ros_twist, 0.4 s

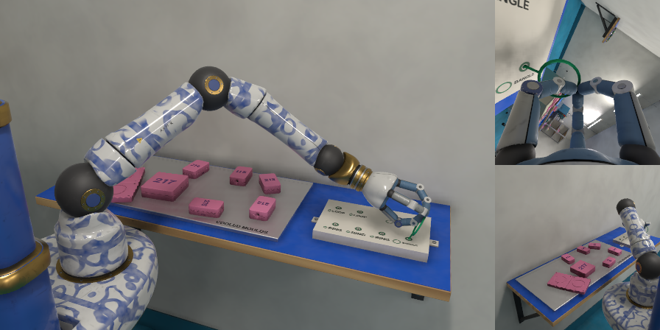R 380 -657 83, -11 -94 -34, -3 -33 94, 3, tips 0 -10 133, 8 5 132, -7 5 133. Base. Camera -583 -606 584, 85 33 -40, 36 -93 0

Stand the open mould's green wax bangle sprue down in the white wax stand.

twist: {linear: {x: 0.003, y: 0.021, z: -0.004}, angular: {x: -0.30, y: 0.02, z: 0.00}}
gripper: {position: 0.000}
thumb: {thumb_x: 0.000, thumb_y: 0.000, thumb_z: 0.000}
index: {index_x: 0.000, index_y: 0.000, index_z: 0.000}
middle: {middle_x: 0.000, middle_y: 0.000, middle_z: 0.000}
cmd_vel: {linear: {x: 0.000, y: 0.000}, angular: {z: 0.000}}
